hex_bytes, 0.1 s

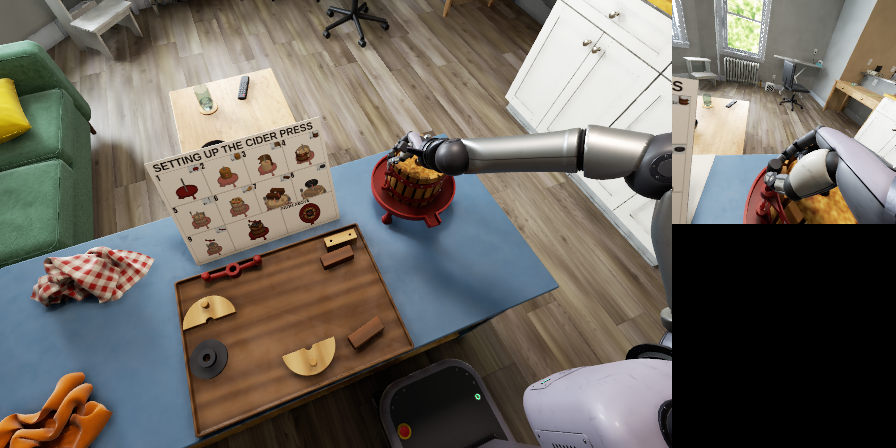R 141 624 544, -55 82 14, 21 -2 98, 7, tips 13 27 104, 13 53 105, 6 38 52, -8 37 46. Base. Camera 850, 0 87 49, 100 0 0

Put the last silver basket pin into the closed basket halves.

7D97FC82D800800800FFF800800800800800800800800800800800800800800800
